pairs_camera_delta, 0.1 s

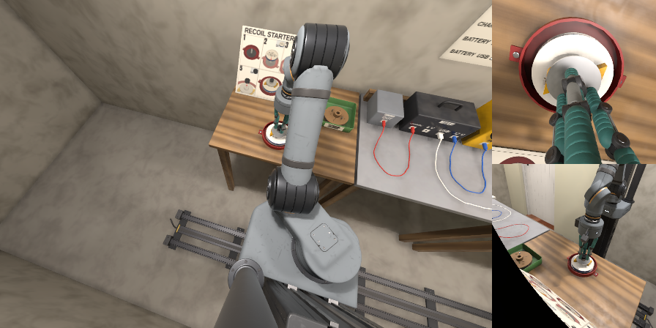R 156 -167 835, 0 43 90, -73 62 -29, 26. Base. Camera 1560, 0 -43 -90

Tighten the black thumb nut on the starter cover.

position x=+0 y=+0 z=+0 rotation rx=+0.0 ry=+0.6 rz=+1.3 grip=+11 | base forward=+0 left=+0 turn_left=+0.0
